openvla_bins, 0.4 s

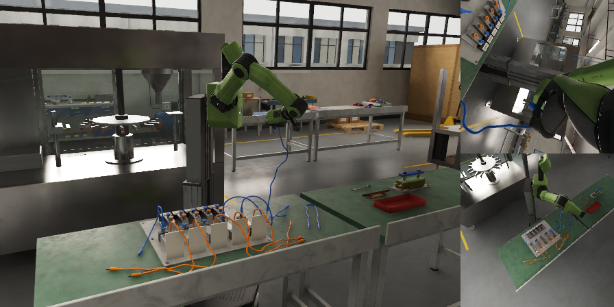R 216 -136 1753, 18 23 96, -98 -4 19, 0, tips 20 37 105, 19 56 107, 7 45 63, -11 44 55. Base. Camera 1629, 1 -97 -24

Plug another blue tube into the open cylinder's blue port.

135 123 103 128 138 125 0 128 128 128 129 127 128 128 128 128 128 128 128 128 128 128
